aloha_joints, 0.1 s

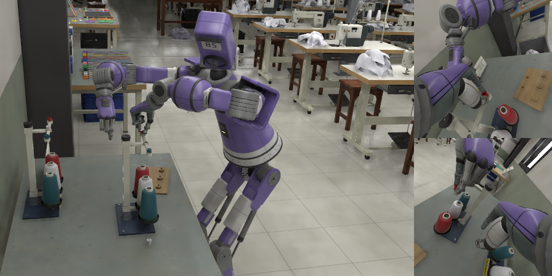R joints 116 37 -79 91 101 -66 -18, 541 -41 291, 0 0 -100, 32 95 0, 16, tips 15 25 124, 16 68 126, 6 44 74, -10 40 66. L joints 141 50 -103 117 108 -49 2, 448 52 325, -2 -7 -100, -45 89 -5, 1, tips 15 -37 124, 16 -61 125, 7 -45 63, -10 -43 55. Torso joints 425. Base. Camera 1189 1596 985, -52 -77 -37, -84 53 6
[2.462, 0.875, -1.799, 2.042, 1.887, -0.847, 0.031, 0.01, 0.015, -0.037, 0.124, 0.016, -0.061, 0.125, 0.007, -0.045, 0.063, -0.010, -0.043, 0.055, 2.023, 0.641, -1.371, 1.588, 1.765, -1.150, -0.323, 0.16, 0.015, 0.025, 0.124, 0.016, 0.068, 0.126, 0.006, 0.044, 0.074, -0.010, 0.040, 0.066, 0.425, 0.000, 0.000, 0.000]

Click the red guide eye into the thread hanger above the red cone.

[2.466, 0.876, -1.793, 2.039, 1.894, -0.853, 0.030, 0.00, 0.018, -0.059, 0.114, 0.019, -0.041, 0.116, 0.007, -0.045, 0.063, -0.010, -0.042, 0.056, 2.023, 0.642, -1.371, 1.590, 1.764, -1.149, -0.321, 0.16, 0.015, 0.025, 0.124, 0.015, 0.068, 0.126, 0.007, 0.044, 0.074, -0.010, 0.040, 0.066, 0.425, 0.000, 0.000, 0.000]
